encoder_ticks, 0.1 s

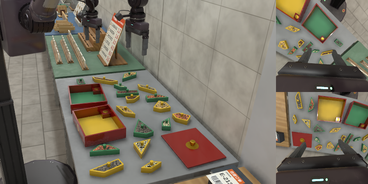R joints -4 135 -1 102 -72 43 111, 406 -462 422, 0 0 -100, 0 100 0, 110. L joints 142 1 -124 105 -44 42 -147, 410 -37 355, 0 0 -100, -31 95 0, 70. Torso joints 829. Base. Camera -282 -1419 795, 53 72 -44, 81 -58 4
2005,3589,2032,3211,1234,2533,3306,110,3660,2057,633,3239,1544,2530,379,70,829,0,0,2048

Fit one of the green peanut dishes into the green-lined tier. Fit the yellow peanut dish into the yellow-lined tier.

2008,3588,2031,3212,1233,2533,3305,110,3565,2042,592,3193,1538,2461,476,36,829,0,0,2048
